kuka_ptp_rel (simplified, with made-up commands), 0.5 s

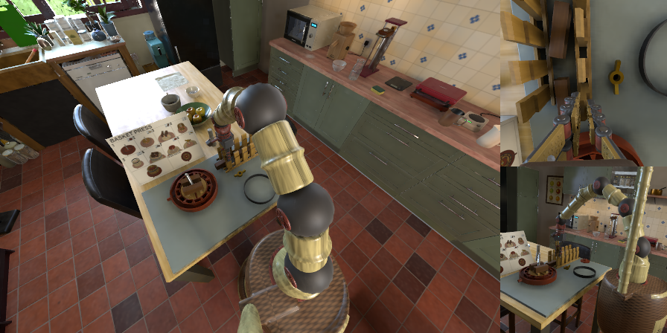R joints -8 27 24 84 1 46 81, 653 92 132, 0 1 -100, -96 -29 0, 9. Torso joints 356. Base. Camera 48 170 911, 53 -19 -83, -33 -94 0

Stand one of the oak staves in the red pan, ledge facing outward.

PTP_REL {A1 -1.17, A2 -2.74, A3 -1.75, A4 0.17, A5 -0.38, A6 4.15, A7 -7.25}
GRIP(0.0)
